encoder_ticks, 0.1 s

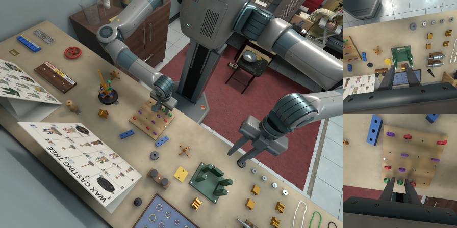R joints 74 8 -89 95 -99 90 87, 507 74 883, -14 0 -99, 0 -100 0, 35. L joints 108 70 -96 108 -91 86 -142, 605 455 1120, 26 0 -96, 0 100 0, 35. Torso joints 757. Base. Camera 906 287 1696, -44 -18 -88, -58 81 12
2887,2135,1034,3134,922,3077,3043,35,3278,2848,952,3278,1016,3023,429,35,757,0,0,2048

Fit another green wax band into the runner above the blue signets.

2887,2135,1034,3134,922,3076,3043,0,3278,2848,952,3278,1016,3023,429,35,757,0,0,2048
